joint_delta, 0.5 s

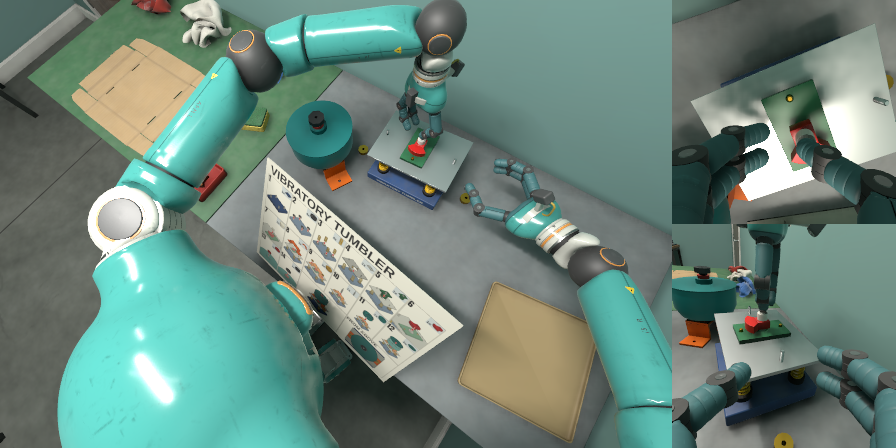R joints 105 66 -97 84 15 39 151, 611 -59 158, 18 95 -25, 98 -14 16, 53, tips 0 -36 145, 12 35 147, -12 34 146. L joints 113 46 -70 70 -86 97 -49, 604 121 156, 1 -1 -100, -14 -99 1, 21, tips 0 19 144, 12 -20 147, -12 -20 147. Torso joints 408. Base. Camera 239 -116 728, 14 31 -94, 75 -65 -10

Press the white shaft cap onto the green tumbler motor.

R502499499497499501502501t500500500i500500500m500500500 L494497495499495496500505t500504502i500500500m500500500 T499 B500500500
